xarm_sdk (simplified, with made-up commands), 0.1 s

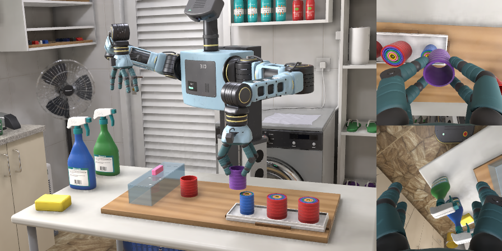R 373 -170 1168, 0 0 -100, 0 100 0, 112, tips 19 -66 131, 19 66 131, -19 66 131, -19 -66 131. L 420 535 992, 1 0 -100, 52 -85 1, 30, tips 19 23 130, 19 -24 131, -19 -24 131, -19 23 131. Base. Camera 1339 1514 1414, -59 -78 -21, -79 61 -4
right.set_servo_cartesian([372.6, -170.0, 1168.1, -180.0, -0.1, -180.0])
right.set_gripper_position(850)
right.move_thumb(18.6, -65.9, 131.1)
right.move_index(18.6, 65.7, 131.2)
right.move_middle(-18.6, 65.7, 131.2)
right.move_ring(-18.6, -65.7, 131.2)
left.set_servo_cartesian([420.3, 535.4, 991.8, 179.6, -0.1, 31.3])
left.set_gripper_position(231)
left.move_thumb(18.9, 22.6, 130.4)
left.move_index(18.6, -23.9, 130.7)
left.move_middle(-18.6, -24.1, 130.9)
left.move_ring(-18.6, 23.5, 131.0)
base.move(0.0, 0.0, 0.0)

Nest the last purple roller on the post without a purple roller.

right.set_servo_cartesian([372.7, -170.2, 1168.0, -180.0, -0.1, -180.0])
left.set_servo_cartesian([404.2, 555.3, 980.7, 180.1, 0.0, 30.3])
left.set_gripper_position(118)
left.move_thumb(18.6, 13.2, 127.5)
left.move_index(18.6, -8.4, 125.5)
left.move_middle(-18.6, -8.6, 125.8)
left.move_ring(-18.6, 7.9, 125.9)
